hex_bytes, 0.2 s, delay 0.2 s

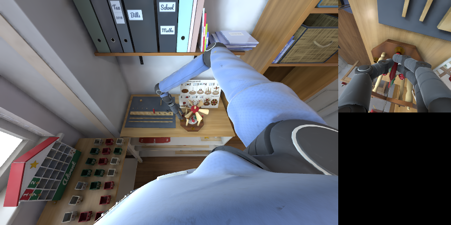R 117 883 606, 52 84 -14, -8 21 98, 0, tips 0 -13 177, 15 4 175, -15 15 178. Base. Head -23 53. Camera 974, 0 80 60, 100 0 0

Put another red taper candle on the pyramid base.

80C80880E800800800FFF800800800800800800800800800800800800800800
